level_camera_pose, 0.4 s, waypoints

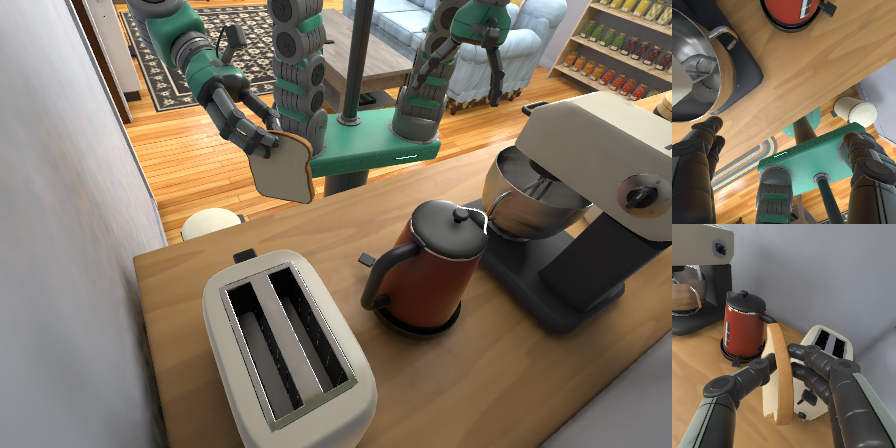R -65 280 399, 70 41 -58, -48 -32 -82, 6, tips 0 -12 145, 12 11 146, -12 11 146. L 259 283 620, 0 100 0, -99 0 15, 126, tips 0 75 145, 12 -74 147, -12 -74 147. Camera 582, 7 74 67, 100 -10 0
R484570350570541442452468418006t500500500i500500500m500500500 L565571405500600500401500515126t500500500i500500500m500500500

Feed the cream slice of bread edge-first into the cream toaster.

R489565327556547432430484431005t500501500
